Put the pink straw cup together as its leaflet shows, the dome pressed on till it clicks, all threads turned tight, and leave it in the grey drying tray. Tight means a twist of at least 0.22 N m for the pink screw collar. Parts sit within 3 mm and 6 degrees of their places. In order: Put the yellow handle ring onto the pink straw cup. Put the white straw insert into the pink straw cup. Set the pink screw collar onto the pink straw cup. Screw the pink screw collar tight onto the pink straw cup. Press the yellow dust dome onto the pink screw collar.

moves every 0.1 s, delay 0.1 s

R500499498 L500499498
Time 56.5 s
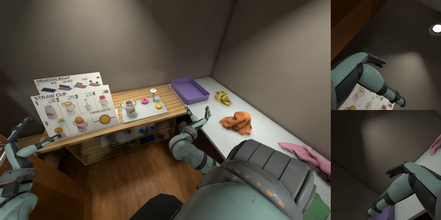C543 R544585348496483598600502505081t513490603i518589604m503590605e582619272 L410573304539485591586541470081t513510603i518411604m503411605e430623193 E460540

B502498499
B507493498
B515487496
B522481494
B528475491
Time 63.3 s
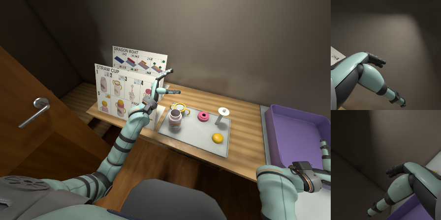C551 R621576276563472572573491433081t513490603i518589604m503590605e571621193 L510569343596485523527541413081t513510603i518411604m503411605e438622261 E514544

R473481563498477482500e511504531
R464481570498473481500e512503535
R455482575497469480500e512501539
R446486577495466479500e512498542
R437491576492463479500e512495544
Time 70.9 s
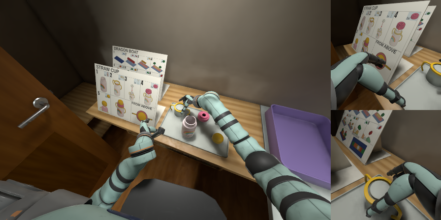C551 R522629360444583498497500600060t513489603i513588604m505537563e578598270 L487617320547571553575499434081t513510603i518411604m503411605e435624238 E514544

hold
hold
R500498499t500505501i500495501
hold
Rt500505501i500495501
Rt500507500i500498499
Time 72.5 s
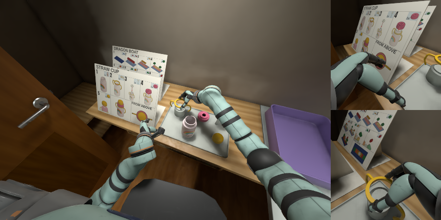C551 R522617360444583498497500600048t513497605i513577607m505537558e579595272 L487618320548570553575499433081t513510603i518411604m503411605e435624238 E514544

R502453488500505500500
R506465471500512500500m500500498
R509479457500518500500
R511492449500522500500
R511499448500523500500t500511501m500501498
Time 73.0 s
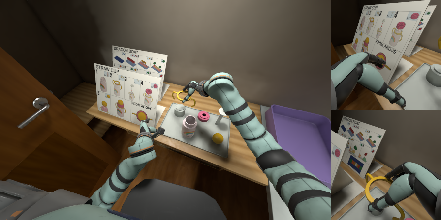C551 R525596347445583511519499598048t513497605i513577607m505537555e587598267 L487618320548570553575499433081t513510603i518411604m503411605e435624238 E514544

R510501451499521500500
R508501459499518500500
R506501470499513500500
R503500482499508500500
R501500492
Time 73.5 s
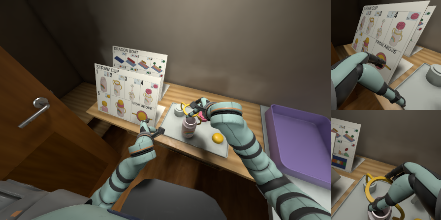C551 R530596327450582528549499587048t513497605i513577607m505538553e585607257 L487618320548571553575499433081t513510603i518411604m503411605e435624238 E514544

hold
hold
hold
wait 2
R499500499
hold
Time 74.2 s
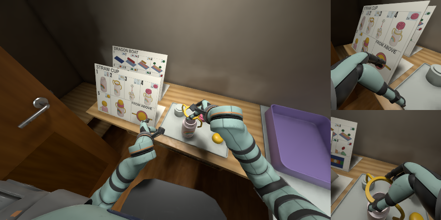C551 R530596326451583529551500586048t513497605i513577607m505538553e584608256 L487618320547571553575499433081t513510603i518411604m503411605e435624238 E514544

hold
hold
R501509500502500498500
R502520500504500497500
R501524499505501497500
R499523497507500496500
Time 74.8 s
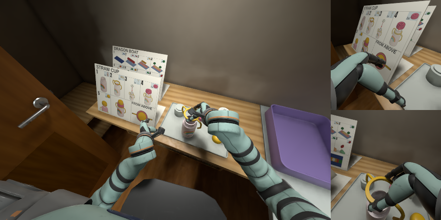C551 R530601326454583531551497586048t513497605i513577607m505538553e586609253 L487618320548571553575499433081t513510603i518411604m503411605e435624238 E514544

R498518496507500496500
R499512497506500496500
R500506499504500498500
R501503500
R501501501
